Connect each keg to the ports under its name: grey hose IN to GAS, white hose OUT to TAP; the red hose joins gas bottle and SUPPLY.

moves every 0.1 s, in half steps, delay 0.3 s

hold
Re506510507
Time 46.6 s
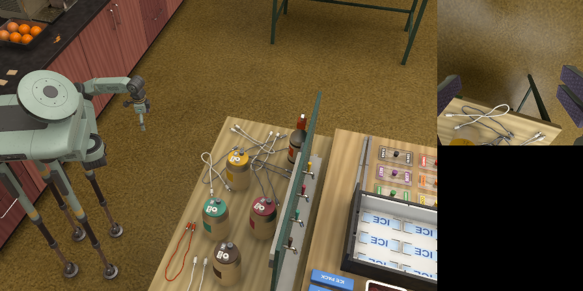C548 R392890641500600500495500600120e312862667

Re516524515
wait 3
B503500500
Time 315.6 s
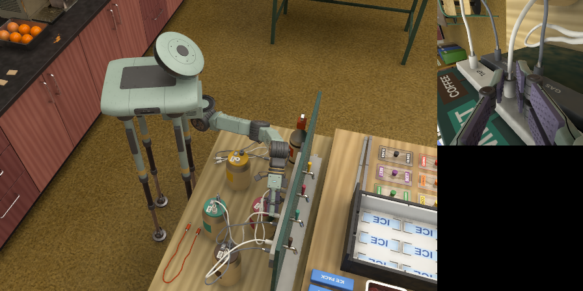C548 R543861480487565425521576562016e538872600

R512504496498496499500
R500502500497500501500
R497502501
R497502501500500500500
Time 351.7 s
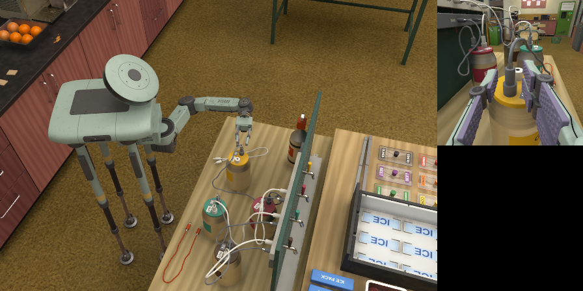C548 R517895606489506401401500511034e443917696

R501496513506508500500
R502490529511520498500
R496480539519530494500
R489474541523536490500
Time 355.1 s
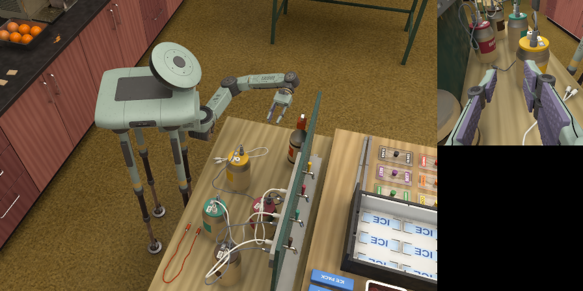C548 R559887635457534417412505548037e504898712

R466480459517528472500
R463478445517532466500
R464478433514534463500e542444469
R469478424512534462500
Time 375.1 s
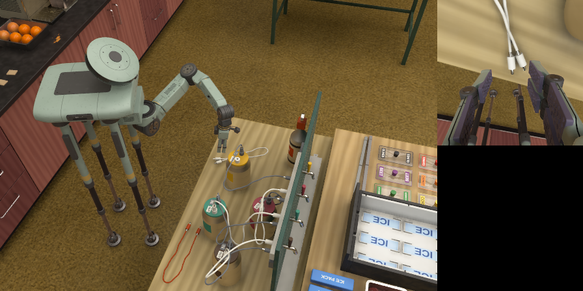C548 R491933629486599499503500400050e452871706

hold
R500500500500500500500
hold
R502500501
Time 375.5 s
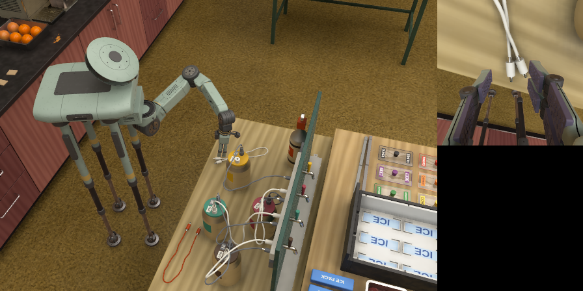C548 R490937629486599500503500400050e453872707

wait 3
R489506502500492500510
R474510505500484500500
R460514508501478498500
R451518509501474498500
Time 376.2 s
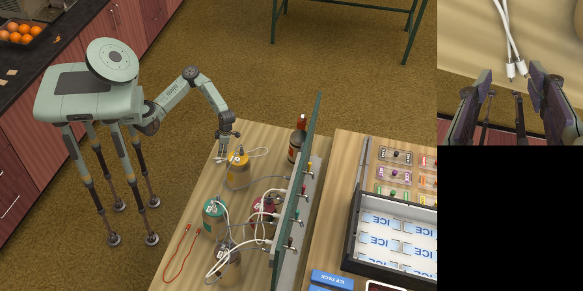C548 R490938629486599499506500400051e452872707

R451522511500472500500
R453528510500474500500
R464536505500482500500
R476538501500490500500
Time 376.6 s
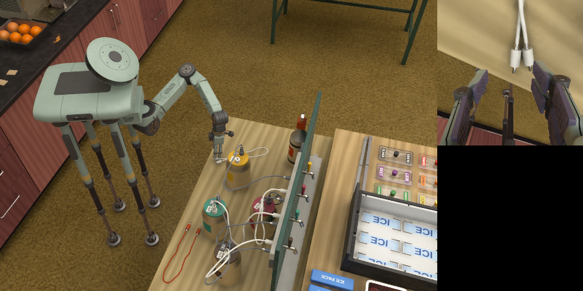C548 R480942631488599497524500403060e446871712

R487534501500494500500
R494524500
R498516499
R501508498
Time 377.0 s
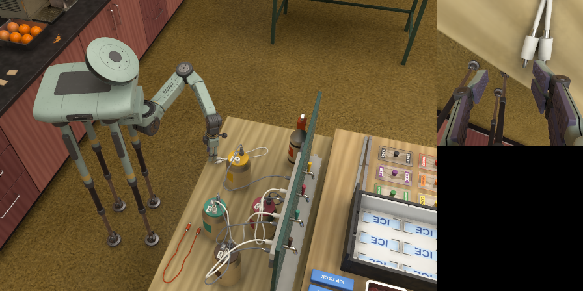C548 R474949632488599496534500406060e444872714

R503504493
R507502488
R512500481
R514500475
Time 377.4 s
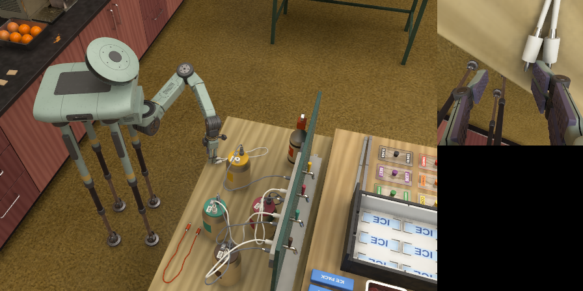C548 R474952631488599496534500406060e445873714

R514500475
R512500479
R508500486
R506500490
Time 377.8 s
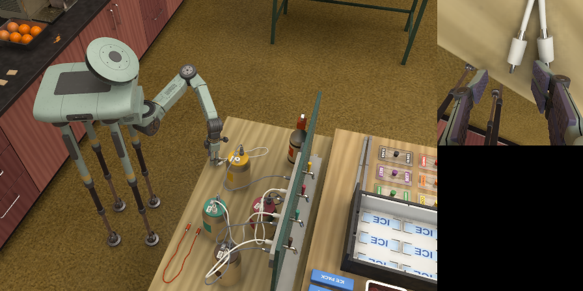C548 R477952626488599496534501406060e449874710

hold
hold
hold
hold
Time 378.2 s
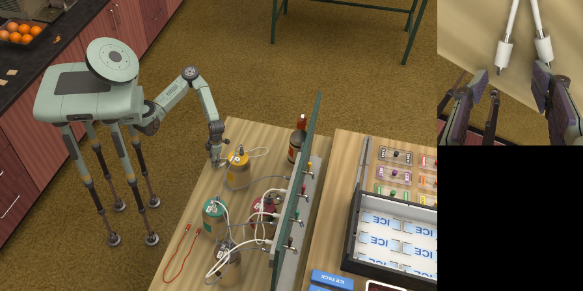C548 R478952624488599496534500406060e452874708

hold
R502500507499512502468
R503500514499522504500
R504500517498526506500e499520508
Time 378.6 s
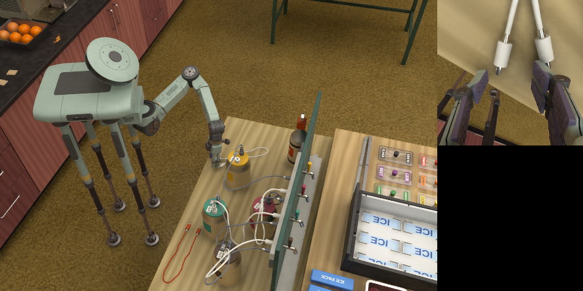C548 R478952624488599496534500406060e452874708

R502502516498526506500
R502502511499520504500
R502500507501514503500
R501500503
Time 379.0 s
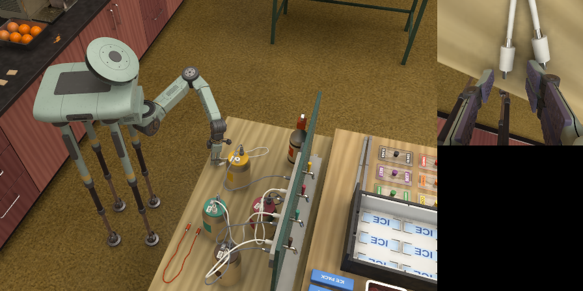C548 R479952627484599497516500401035e451877710

hold
hold
hold
R507500503
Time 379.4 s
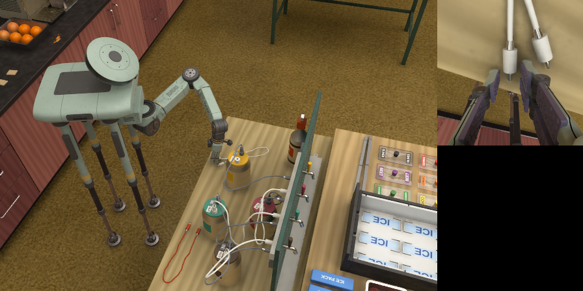C548 R479952628483599498510500401028e452878710

R517500506
R526500506
R531500503
R533500504500502500500
R529500503
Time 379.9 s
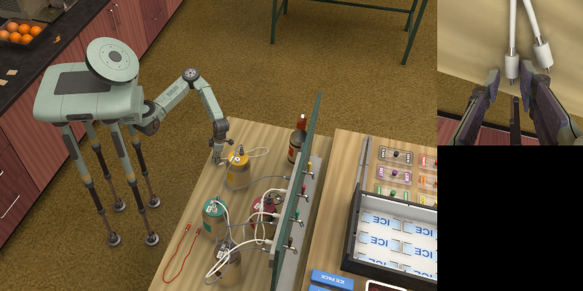C548 R482952629483599498510500401028e452878709

R521500502
R513500501500500500472
R506500500
R503500499
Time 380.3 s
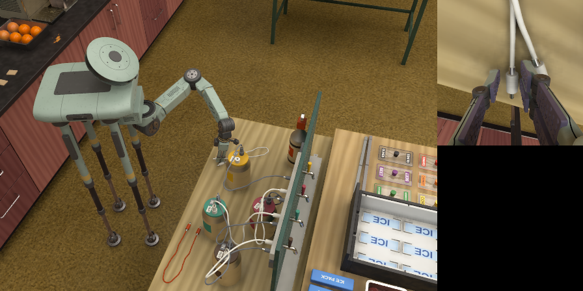C548 R488952630483598499509500400028e454879708

hold
hold
hold
R500500500500500500514
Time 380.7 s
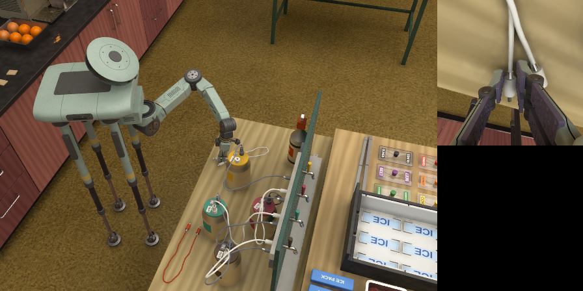C548 R489952629483598499509500400016e455879707

hold
hold
hold
hold
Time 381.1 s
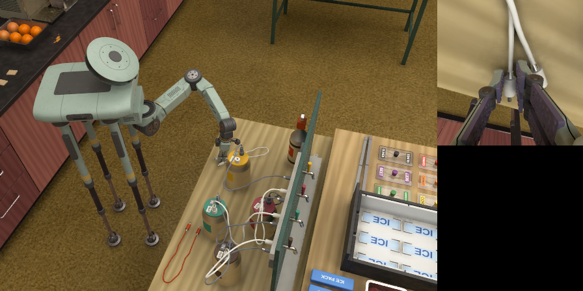C548 R489952629483598499509500400020e455879707

hold
R500492500
R500480500
R500466500500496500500
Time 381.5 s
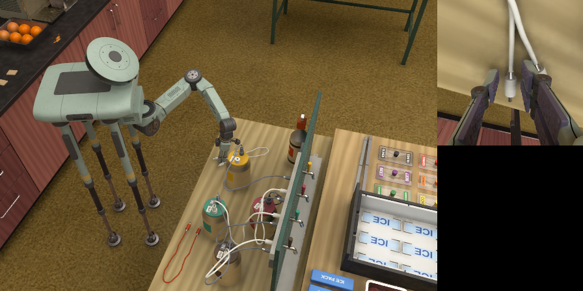C548 R489952629483598499509500400030e455879707

R503452497500492500500
R508454490501478498500
R516468480501458496500
R519482477501448496500
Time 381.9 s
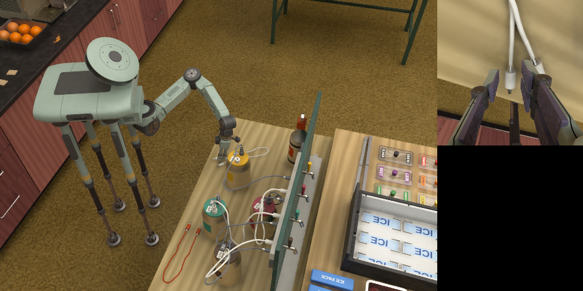C548 R490945629483598498512500401030e453875707

R517492477501448498500
R513496482501458498500
R509498486501470498500
R505500491501482498500
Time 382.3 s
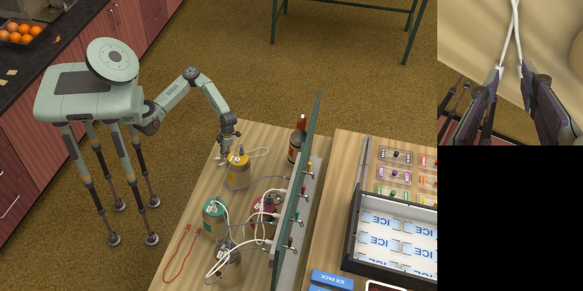C548 R493940625487599494545500411030e454870705

hold
hold
hold
R499516497498506499497
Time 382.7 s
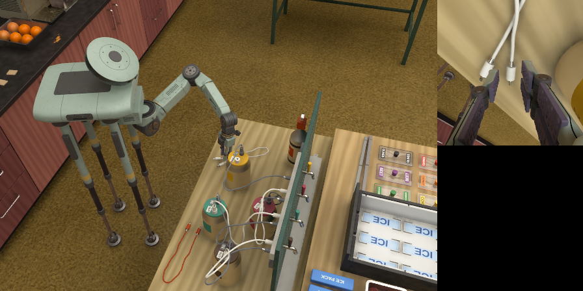C548 R494940623489599493559501419030e454868703

R498532493498512499500
R497544492500510500500
R495544496e514528497
R494534498500502500500e508524501
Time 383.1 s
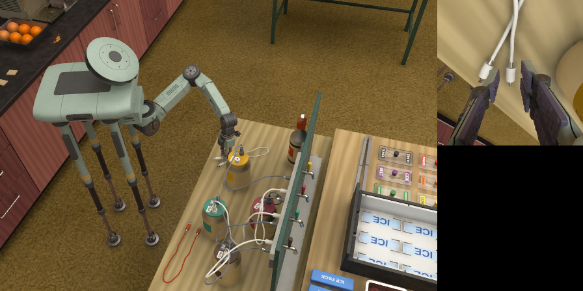C548 R494943622489599492555500416027e455870703

R496524499
R499514497
R501508498
R500504500
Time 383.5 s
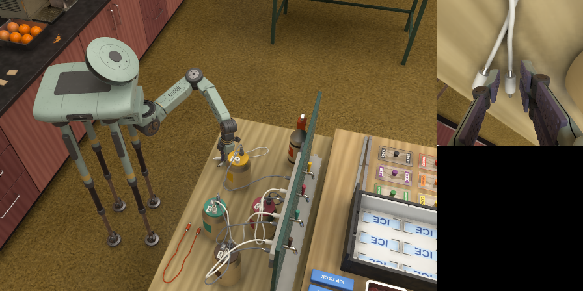C548 R493951621488599493553500415027e457874703

hold
hold
R500500500500500500473
hold
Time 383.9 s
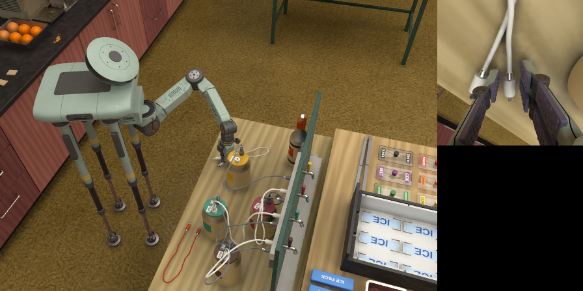C548 R493952621488599493553500415027e457875703

hold
hold
hold
hold
hold
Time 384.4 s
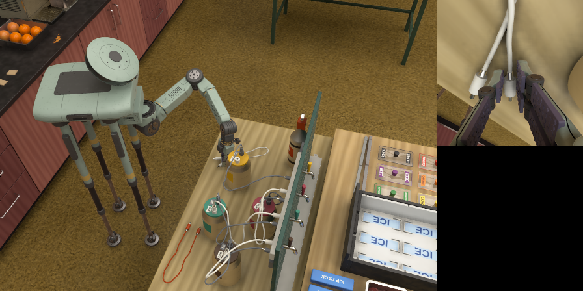C548 R493952621488599493553500415017e457875703

hold
R499486502
R501470503
R509448510497500497500
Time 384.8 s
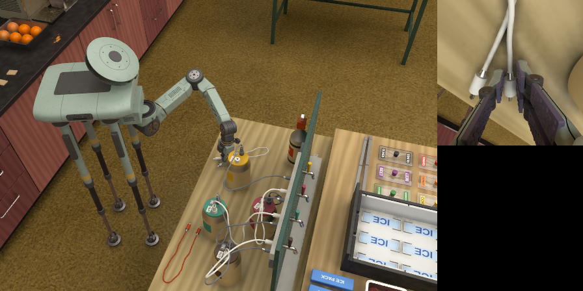C548 R493952621488599493553500415016e457875703

R517428517494502493500
R526412527491504490500
R532400534490504488500
R534398539490504488500
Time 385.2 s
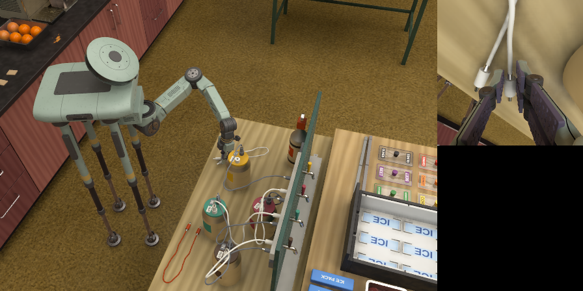C548 R495944623490599491553498415016e453870705

R536400540488506487500
R536402540488506487500
R536400540488504487500
R538398540488504487500
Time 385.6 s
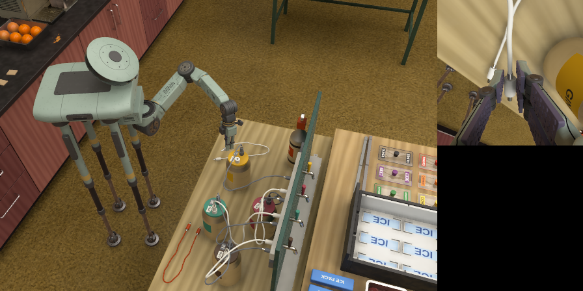C548 R501922630499599484549486414016e444865711

R536402540488504487500e486496508
R536402540486504486500
R538400540486504486500
R538400540487502489500
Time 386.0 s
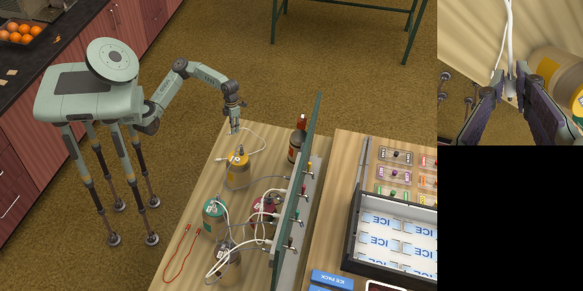C548 R509900639508596474544473414016e439863714

R537400538487502489500
R539400538486502486500
R538400536487502484500
R539402532487500484500
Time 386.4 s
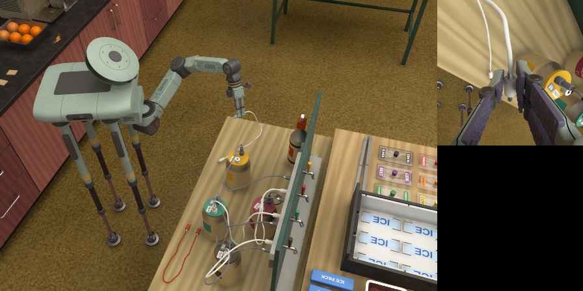C548 R517878648516592464539461417016e439860713

R542398529487498482500
R542400518488492480500
R544406502490486477500e515478472
R542428469494476470500e515500489
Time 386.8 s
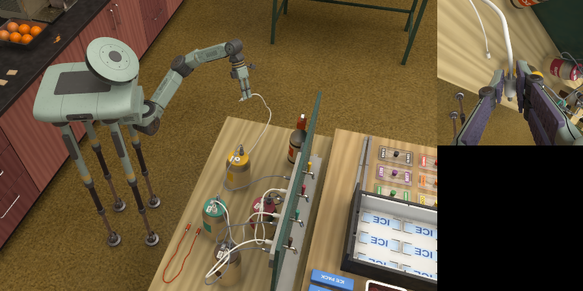C548 R526856656525585454533448421016e441855707

R539452438501466464500e513516501
R525486413509462465500e516524504
R510512401514462469500e526526495
R496530398519466473500e537524482
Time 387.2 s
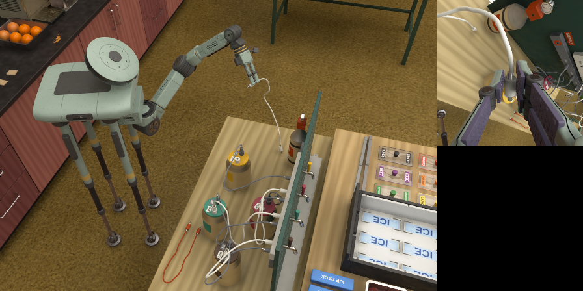C548 R535838653547576455532438428016e444853704

R482538401523472474500e546520468
R465546405528480477500e540510464
R455550416531486480500e519486467
R446554428533494481500e517484468
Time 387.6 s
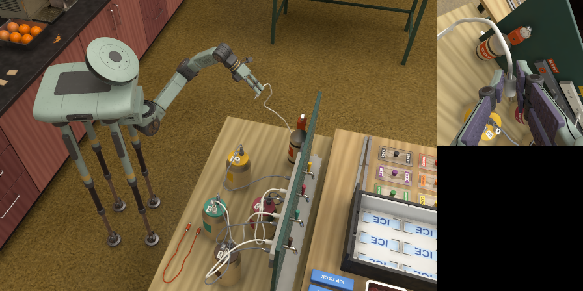C548 R536841632572566479536439430016e452858700

R440556434535500481500e522494465
R436560439534504483500e517490468
R432558444534506483500
R428558447535510481500
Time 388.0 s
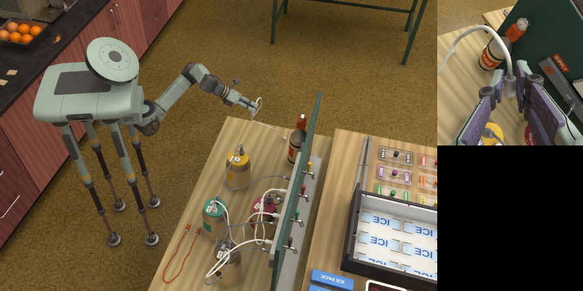C548 R526852614583555501533451419016e457857693

R429560451533512481500e514486463
R432562453531514480500e528502455
R437562452531516480500e523490447
R443558453530518477500e516480442
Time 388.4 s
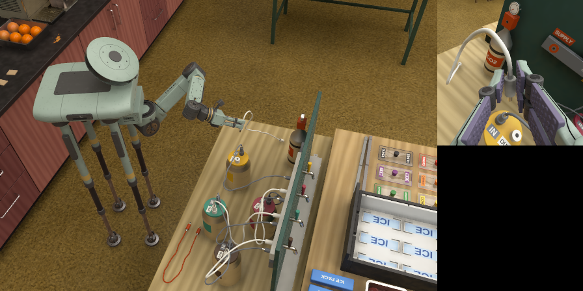C548 R510865602591541509522470407016e459852685

R455556455528518478500e526502437
R480550458522516481500e527512446
R508542462517512483500
R531522475510508491500
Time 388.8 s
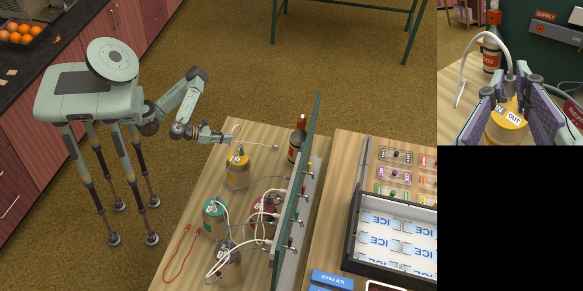C548 R497878592597522504507490401016e464850673

R544510485e513522505
R545504494e518540513
R536502495e514530509
R525500497
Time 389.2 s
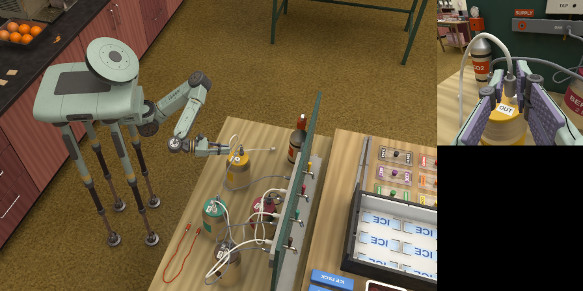C548 R500885585599512499499500400016e467853668

R516500498
hold
R502500501
R499498502501500498500
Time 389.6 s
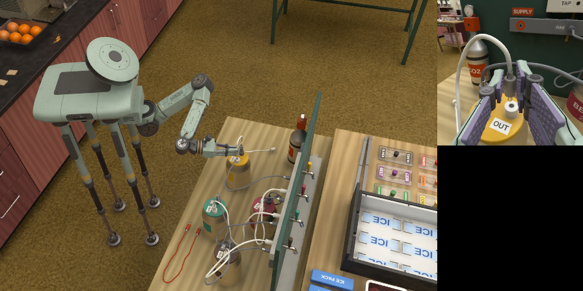C548 R507886584599513499499500400016e469857669

hold
R500500500
hold
hold
